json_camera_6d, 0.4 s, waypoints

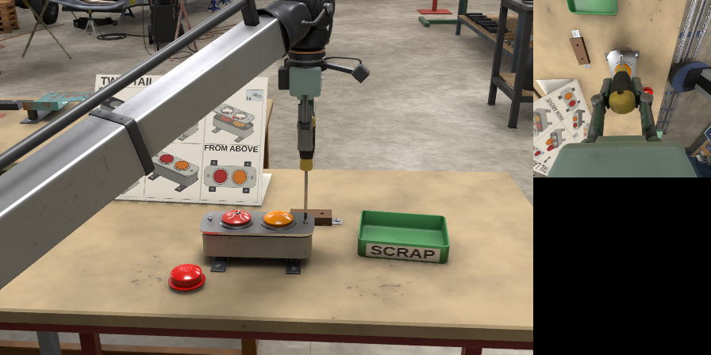R 70 -70 1070, 2 92 39, -13 39 -91, 31. Camera 604, -2 -92 -39
{"arm": {"position": [0.070, -0.070, 1.070], "rotation": [0.992, 0.033, -0.124, -0.127, 0.394, -0.910], "gripper": 0.031}}

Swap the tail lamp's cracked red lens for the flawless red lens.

{"arm": {"position": [0.069, -0.071, 1.071], "rotation": [0.320, 0.367, -0.874, -0.947, 0.143, -0.286], "gripper": 0.023}}
